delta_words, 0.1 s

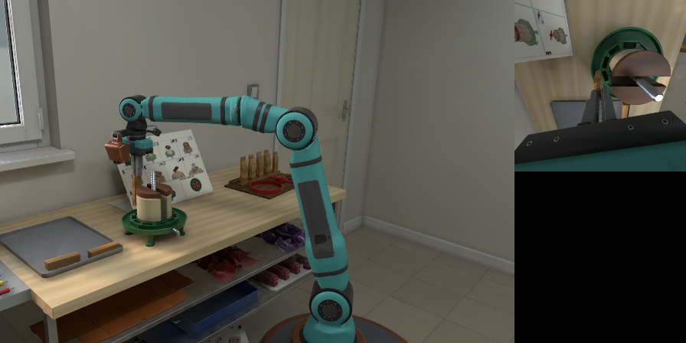R -402 461 1511, -1 100 1, 87 1 -49, 6. Base. Camera 671, 1 28 96, 100 -4 0

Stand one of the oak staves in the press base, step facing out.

R right 5 down 13 near 20 ccw 5 open 1 B500500500
